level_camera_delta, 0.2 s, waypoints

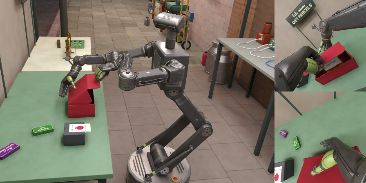R -396 832 1594, 22 56 -80, -83 54 15, 96, tips 15 -10 124, 21 104 125, 4 105 126, -12 105 121, -27 100 105. L -200 756 1653, -39 92 -4, 91 39 16, 4, tips 15 -37 124, 21 -57 126, 4 -56 125, -13 -57 122, -28 -59 109. Base. Camera 964, 3 45 89, 100 -6 0

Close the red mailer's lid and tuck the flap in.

R510505501500500500500t500501500i500500500m500501500l499503498 L497509499498500510501t500499501i500500500m499499501r500500500l500500500 B500500500
